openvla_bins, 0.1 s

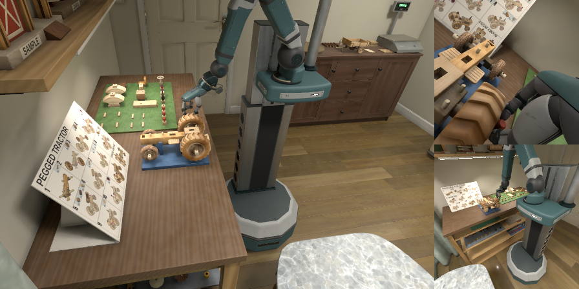R -118 -130 1175, -9 85 52, -98 2 -20, 7, tips 15 31 124, 16 63 125, 7 44 64. Base. Camera 1560, 4 -80 -59

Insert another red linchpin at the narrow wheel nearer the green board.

123 120 130 129 131 130 23 128 128 128 128 128 128 128 128 129 128 128 128
